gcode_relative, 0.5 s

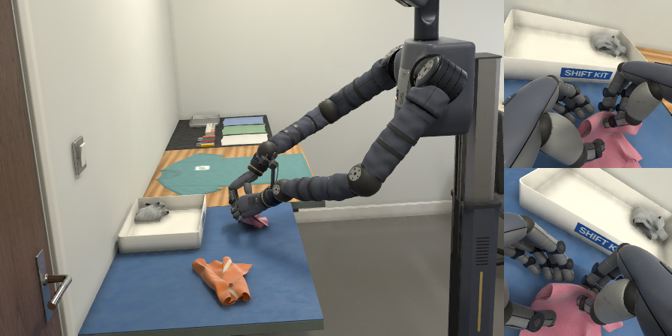R 635 -160 59, -1 21 -98, 100 3 0, 0, tips 15 38 124, 20 52 125, 4 52 126, -13 47 122, -28 49 109. L 613 -122 71, 9 -78 -62, -99 -11 0, 37, tips 15 -21 124, 21 -73 125, 4 -73 125, -12 -73 121, -27 -75 109. Base. Camera 556 1844 748, 2 -97 -26, -100 0 -6

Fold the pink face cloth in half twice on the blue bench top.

T2 G91 G1 X0.0 Y0.0 Z0.0 A0.0 B0.0 C0.0 S22.3
T2 M100 (thumb) 0.0 -4.2 0.0
T2 M100 (index) 0.0 8.0 0.0
T2 M100 (middle) 0.0 6.2 0.0
T2 M100 (ring) 0.0 6.3 0.0
T2 M100 (little) -0.1 8.1 0.0
